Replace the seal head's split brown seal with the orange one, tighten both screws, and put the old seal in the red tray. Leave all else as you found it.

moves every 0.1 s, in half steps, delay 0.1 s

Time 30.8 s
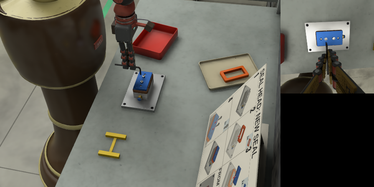C545 R472740521497600494475494403004e440574548

hold
R497498501
hold
hold
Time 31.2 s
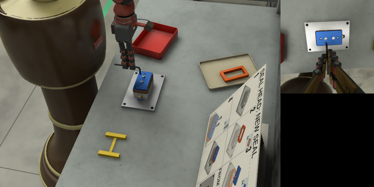C545 R472740521497600494475493403004e440574548

R501496498
hold
hold
R505500498
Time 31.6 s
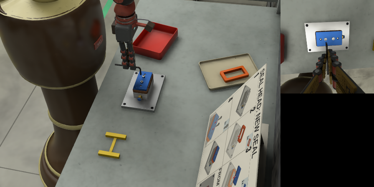C545 R472740521497600494475493403004e440574548

R511502497
R510502499498502499500
R505502498499502497500
R499500502
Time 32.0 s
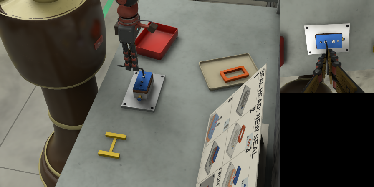C545 R475741521497600493474493404004e440576549

R497502501
R498506499500496500500
R499506497500492500500
hold
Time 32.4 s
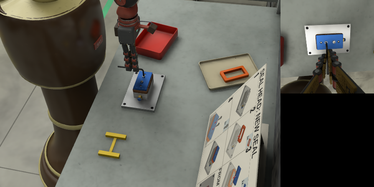C545 R475742521498600494476493403004e439577549

hold
hold
R496498486500456500500e495504497
R496496475499414502500e495502488
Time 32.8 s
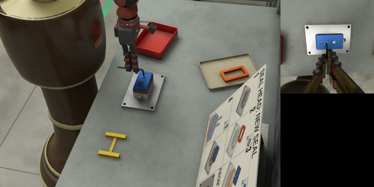C545 R474742520498600494481493402004e440578549

R500496470498402499500
R505496471497406501500
R510496474497410501500
R515496476499410502500
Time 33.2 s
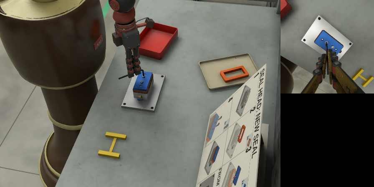C545 R475742514503600494551493414004e440577545

R516496479498410499500
R520496484498408499500
R523496487498406499500
R527496492498402499500
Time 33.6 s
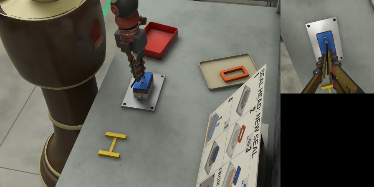C545 R480742510506600498594494466004e443577540

R530496500496396498500
R531496506496390498500
R529496514498386499500
R528496520498384499500
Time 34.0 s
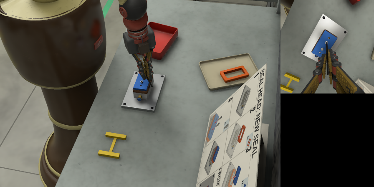C545 R487742510506600502590494544004e445579539

R522496526499382497500
R517498532501384498500
R510498535500384500500
R502498538500384500500
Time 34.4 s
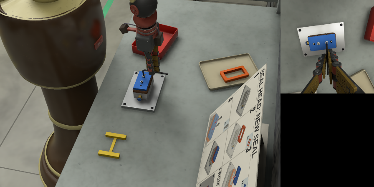C545 R492742516502600506523494597004e447581541

R493498537500382500500
R485498535500382500500
R478498531502384501500
R472498526502384501500
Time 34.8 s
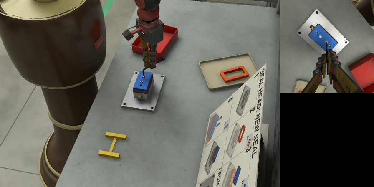C545 R490742524497600504438495578004e448581546

R467496518502384501500
R464496512501384503500
R462498502499384502500
R465496497499400502500
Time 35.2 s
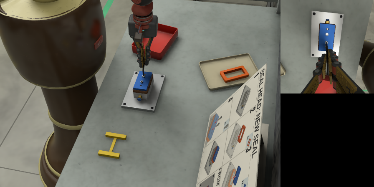C545 R484742527495600500400495502004e446579550

R490486497501482503500
R518476501501570503500
R533480498502612501500
R536490492503618499500
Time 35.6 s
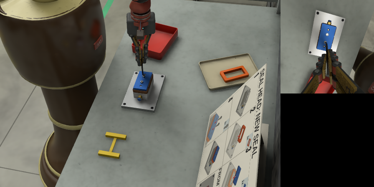C545 R484739527494600500401494508004e445577550

R529498484503618499500
R526498478501618498500
R521496470501618498500
R514496467501618498500
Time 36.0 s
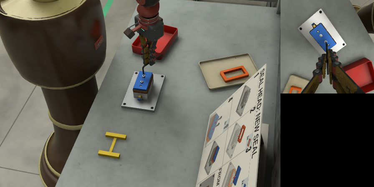C545 R491739523497600506444493583004e448578547

R506496464501618498500
R501496462500618500500
R492496461500616500500
R482498463500616500500
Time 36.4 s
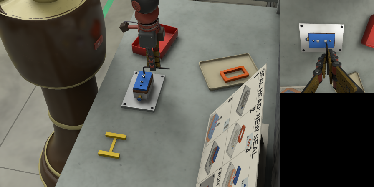C545 R492739515503600507530493595004e448578542

R473498467500618500500
R466498475500618500500
R462498482500616500500
R460498490500612500500
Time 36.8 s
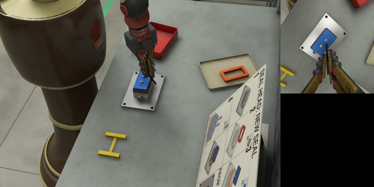C545 R487739508507600502593493537004e445577538

R460498498500608500500
R460498506500604500500
R463500514500602500500
R468500521500598500500
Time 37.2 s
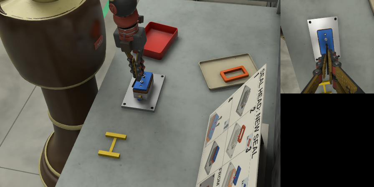C545 R478739508506600496590493458004e443573537

R472500526500594500500
R477498529500594500500
R480498532503592499500
R487498536501594498500
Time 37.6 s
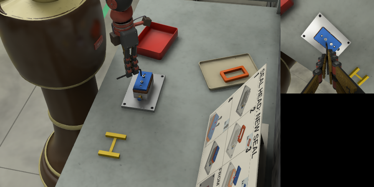C545 R473739514502600493541493409004e442572542

R495498538501596498500
R500498534503588499500
R500498521503554499500
hold
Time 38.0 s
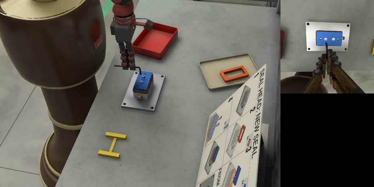C545 R472739521498600493477493403004e438574549

hold
hold
R497498501500502500500
hold
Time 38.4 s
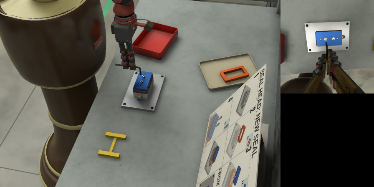C545 R472740521498600494474494404004e439574549

R503498499
R508498498500498500500
R511500497
R508502498
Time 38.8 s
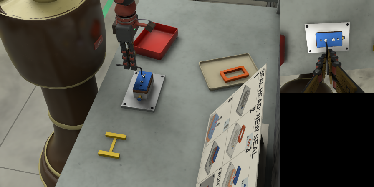C545 R473740521498600494474493404004e439575549

R503502499
R499502502498502499500
R497504501498498499500
R496504500500492500500
